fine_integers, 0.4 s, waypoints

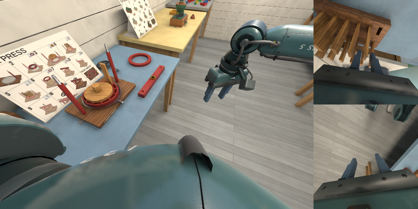R 447 -119 899, 0 1 -100, -49 87 0, 54. L 56 651 871, -56 7 -82, -11 -99 -1, 26. Base. Head 14 51. Camera 103 19 1219, 61 16 -77, 25 -97 0
44736,-11944,89888,-7917,30398,82,5421,5642,65054,87074,-29564,1540,9176,2638,0,0,0,2487,8854

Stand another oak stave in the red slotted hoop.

44743,-11956,89878,-7914,30400,81,5421,5594,65062,86645,-29554,1552,9193,38,-8,-1,3,2471,8854
